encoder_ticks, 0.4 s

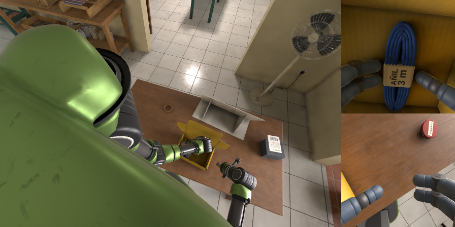R joints -17 -18 104 23 -70 97, 382 -130 910, 22 -25 -94, -1 -97 25, 40, tips 0 -29 129, 12 27 130, -12 28 130. L joints -27 1 65 -28 -94 -41, 364 136 789, 0 0 -100, -28 96 0, 46, tips 0 33 131, 12 -31 132, -12 -31 132. Torso joints 822. Base. Camera 79 45 1810, 35 34 -88, 70 -72 0
1851,1848,3236,2305,1254,3153,40,0,-29,129,12,27,130,-12,28,130,1744,2058,2782,1728,973,1576,46,0,33,131,12,-31,132,-12,-31,132,822,0,0,2048

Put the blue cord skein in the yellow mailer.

1851,1849,3236,2305,1254,3154,40,0,-29,129,12,28,130,-12,29,130,1745,2058,2782,1728,973,1576,54,0,36,138,12,-35,138,-12,-34,138,822,0,0,2048
